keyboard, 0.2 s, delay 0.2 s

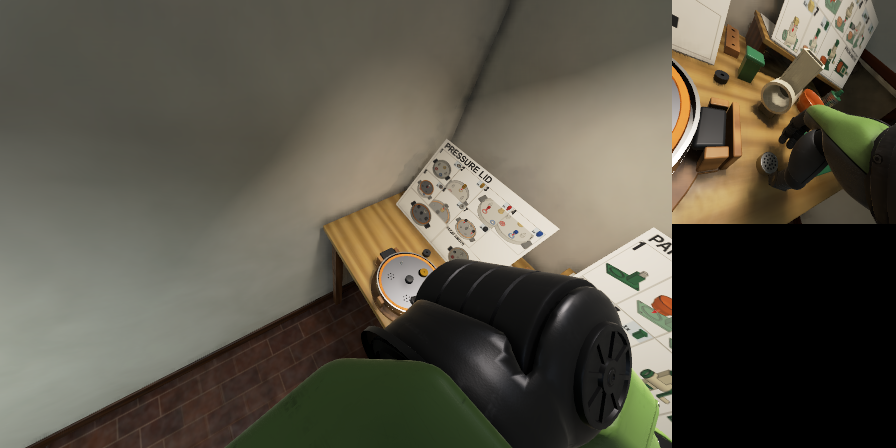R 288 765 116, 3 99 -10, 99 -5 -15, 48, tips 15 16 125, 23 78 126, 6 78 126, -10 40 66. Base. Head -37 54. Camera 812, 0 81 58, 100 0 0

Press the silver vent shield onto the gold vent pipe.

> f11 i2 e2
